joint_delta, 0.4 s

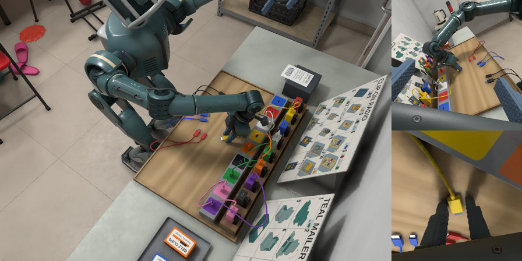R joints 108 12 -114 58 -65 103 0, 528 -136 25, -25 -23 -94, 66 -75 1, 25. L joints 110 58 -86 61 -11 96 -105, 477 287 305, -7 -98 -19, -77 18 -61, 110. Torso joints 205. Base. Camera 774 -768 1081, -29 47 -84, 85 53 0

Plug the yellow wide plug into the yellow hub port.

R499499500497501501503475 B500500500
